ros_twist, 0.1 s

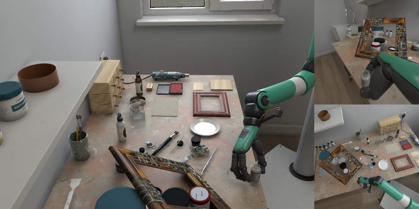R 561 81 42, 8 52 -85, 99 -16 0, 52, tips 22 23 153, 30 95 154, 6 96 154. Camera 1315 502 834, -53 -67 -52, -77 63 -4

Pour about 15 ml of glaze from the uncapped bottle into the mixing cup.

twist: {linear: {x: 0.001, y: 0.003, z: -0.006}, angular: {x: 0.00, y: 0.00, z: 0.00}}
gripper: {position: 0.054}
thumb: {thumb_x: 0.000, thumb_y: 0.000, thumb_z: 0.000}
index: {index_x: 0.000, index_y: 0.000, index_z: 0.000}
middle: {middle_x: 0.000, middle_y: 0.000, middle_z: 0.000}
